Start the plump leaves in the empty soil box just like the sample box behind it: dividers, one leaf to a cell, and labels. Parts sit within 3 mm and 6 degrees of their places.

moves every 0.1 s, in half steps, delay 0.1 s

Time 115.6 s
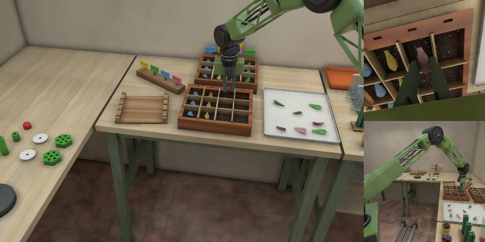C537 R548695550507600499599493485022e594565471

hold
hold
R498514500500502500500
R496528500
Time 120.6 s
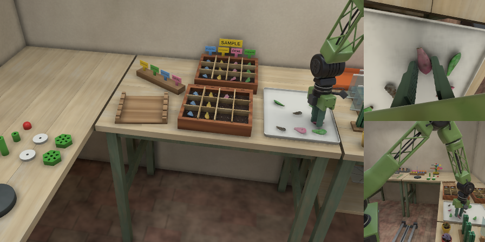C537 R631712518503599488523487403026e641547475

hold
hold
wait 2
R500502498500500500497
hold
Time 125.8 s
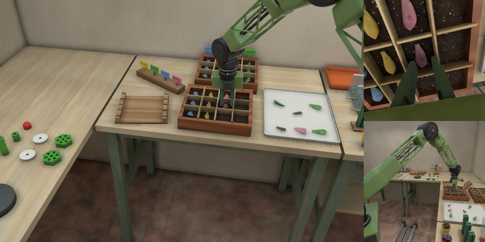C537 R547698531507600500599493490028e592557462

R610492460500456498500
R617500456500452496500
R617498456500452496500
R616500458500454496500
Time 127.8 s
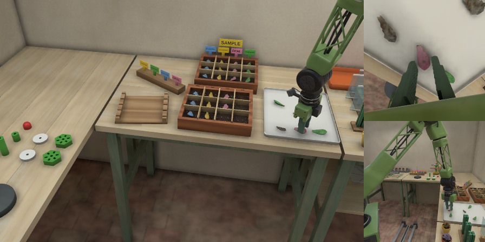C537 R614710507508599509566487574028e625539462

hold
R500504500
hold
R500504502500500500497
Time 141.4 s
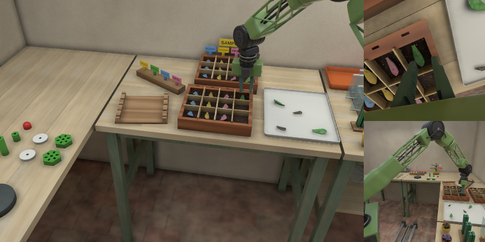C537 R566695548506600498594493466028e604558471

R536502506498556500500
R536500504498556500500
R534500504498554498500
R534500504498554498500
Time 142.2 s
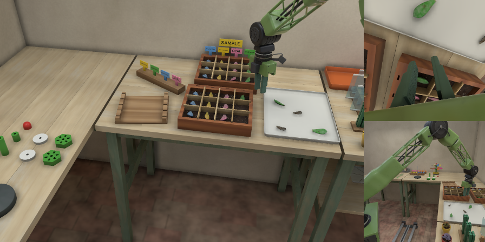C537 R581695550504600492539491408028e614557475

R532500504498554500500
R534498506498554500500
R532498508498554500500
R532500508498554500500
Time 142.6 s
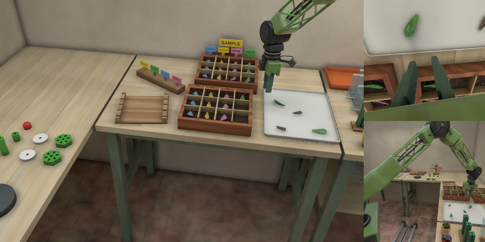C537 R588695551500599490499490401028e620556477

R532500506498554500500
R534500506498554500500
R532504506498554500500
R532516506500552500500
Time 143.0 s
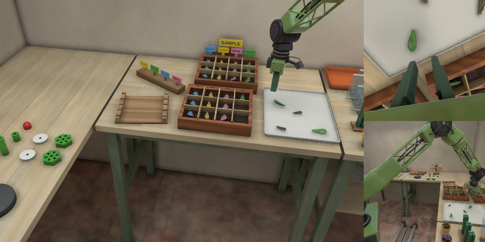C537 R595695553495599489460488409028e626555478

R528532506500546502500
R516544503500530502500
R508546502500514500500
R500530500
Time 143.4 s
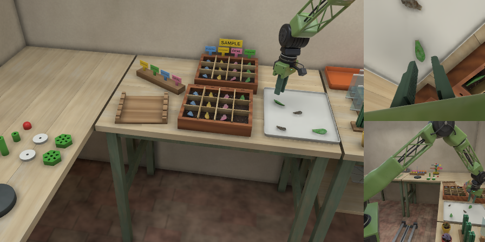C537 R601701554491599491433487427028e630557481

hold
R500498500
hold
R500504502
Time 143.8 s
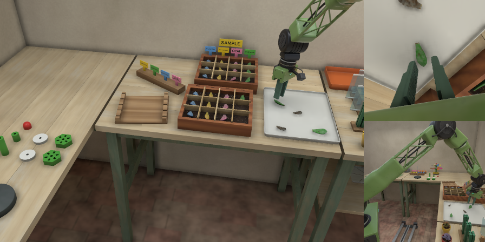C537 R601705554491599491432487428028e629559482

R502516502
R502532502
R502538502
R500532500
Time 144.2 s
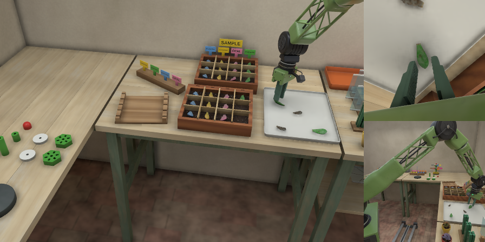C537 R601708554491599491432487428028e629561484

R500520500
R500508500
R500504500500500500494
hold
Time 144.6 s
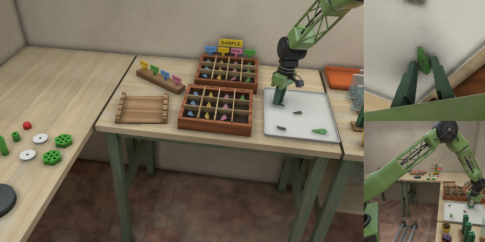C537 R601712554491599491432488428027e629564486

hold
hold
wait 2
R498502500500500500497
R498502500500500500496
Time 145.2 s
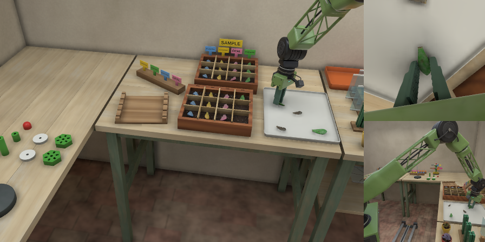C537 R601713554491599491432488428021e629564486

R500502500500500500508
R500500500
R500490500
R500470500
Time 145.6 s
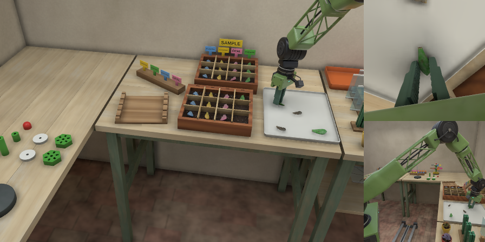C537 R601713555492599491432488428019e628564486

R498440498500496500500
R492414494500488500500
R483420489500474500500
R473454482500460500500
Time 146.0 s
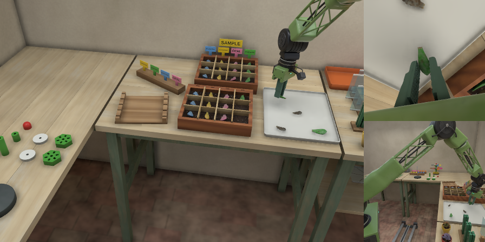C537 R600701554492599491435488425020e629557481

R465488480500450500500
R463500476500446498500
R465500476500446498500
R465500478502446500500
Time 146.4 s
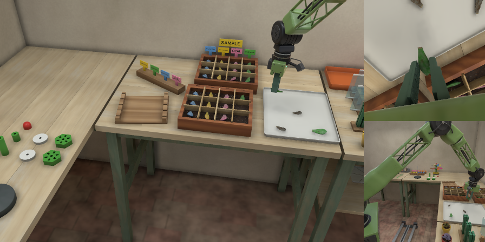C537 R593695550496599489464489407020e624554476

R465500478502446500500
R465500478502446500500
R463502480500446500500
R465500480500446500500
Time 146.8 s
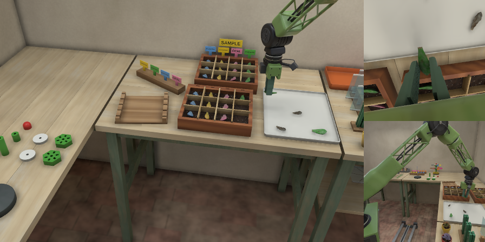C537 R586695545500599490504490401020e618553473

R465500478502446500500
R465500478502448502500
R465500480502448502500
R463500480502446500500
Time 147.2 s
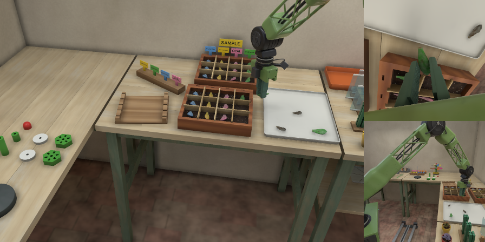C537 R578695540504600492542491410020e612553470

R463500478502446500500
R463500480500446500500
R463500480500448502500
R463500480500448502500
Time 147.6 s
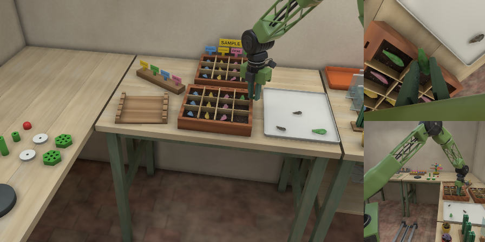C537 R571696536506600495574492434020e606552466

R465498480502448502500
R465500482502448502500
R469500482500456502500
R477500487500468500500
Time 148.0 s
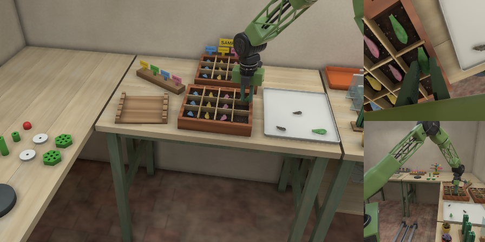C537 R563695532506600498594493467020e601551463

R488500493500482500500
R494498496500492500500
hold
hold
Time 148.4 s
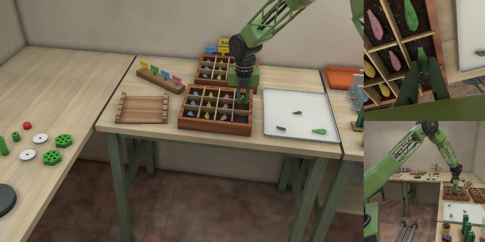C537 R560695530506600499598493483020e599551461

hold
R500516500
R498530500500498500500
R498538502
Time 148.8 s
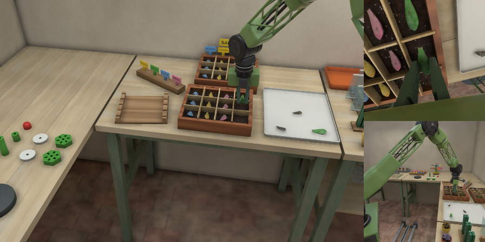C537 R560697530506600499598494483020e598552462

R500534500
R500528500
R500520500
R500510500
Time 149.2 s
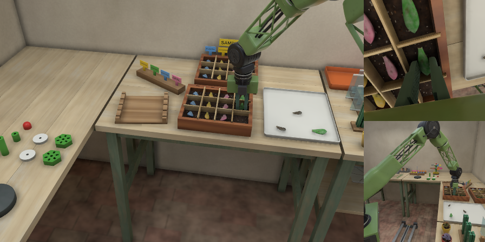C537 R559704530507600499598493484020e597555464

R500506500
hold
hold
hold
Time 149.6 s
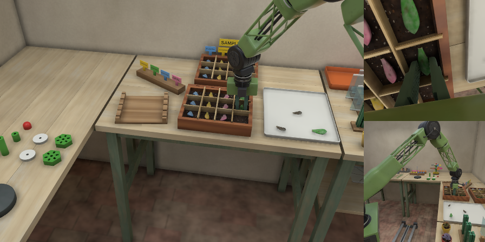C537 R559705530506600499598493484020e597556465

R500500500500500500505
hold
hold
hold
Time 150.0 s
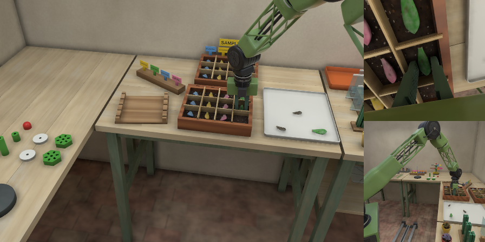C537 R559705530506600499598493484025e597556465

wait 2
R500480500
R504458498500498500500
R527448491500486500500
R551456485500472500500
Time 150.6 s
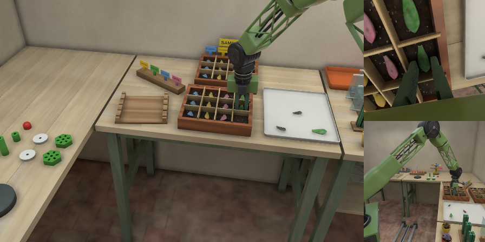C537 R560701530506600499599493485025e598554463

R571474476500458498500
R584490471500450498500
R590500471500446498500
R592500471500446496500
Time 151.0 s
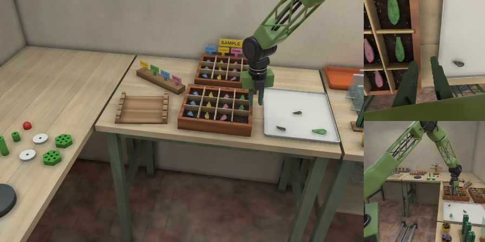C537 R573695525507600501599493513025e607544459

R590498469500446496500
R588500469500446498500
R590500471500448498500
R590500471502448496500
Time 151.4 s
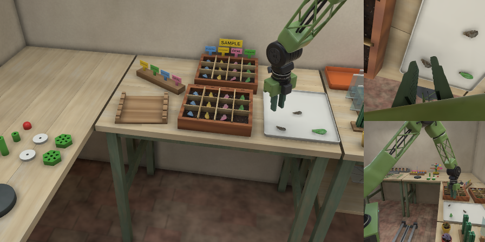C537 R593695519507600505586491551025e617537456

R588500471502446496500
R588498469500446498500
R588500469500446498500
R588502469502448498500
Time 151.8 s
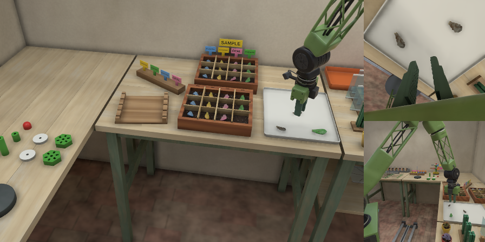C537 R612695512506599509559489580025e629531454

R582518472502450498500
R571534476502456498500
R545544484500472500500
R518544493500488500500
